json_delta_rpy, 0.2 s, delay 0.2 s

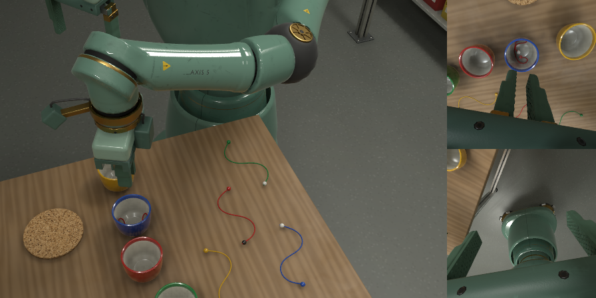R 474 -33 206, 0 0 -100, 0 -100 0, 110. L 658 177 145, 0 -1 -100, -92 -40 0, 15. Camera 1043 533 771, -60 -30 -74, -48 88 3

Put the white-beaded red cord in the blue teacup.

{"done": true}
